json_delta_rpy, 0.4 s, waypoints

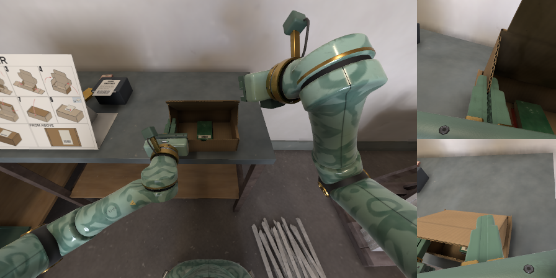R 524 -89 248, 78 31 -55, 36 -93 -1, 0. L 536 116 105, 99 3 -11, 4 -100 2, 2. Base. Head 0 52. Camera 184 0 467, 62 0 -78, 0 -100 0

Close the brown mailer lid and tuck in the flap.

{"right": {"position": {"x": -24.1, "y": 74.6, "z": -22.3}, "rotation": {"roll": -0.8, "pitch": 1.3, "yaw": 2.0}}, "left": {"position": {"x": 1.0, "y": 0.6, "z": -2.8}, "rotation": {"roll": 0.3, "pitch": 0.8, "yaw": 0.4}, "grip": 0.00}, "base": {"forward": 0.1, "left": -0.1, "turn_left": 0.0}, "head": {"pan": -0.1, "tilt": 0.0}}
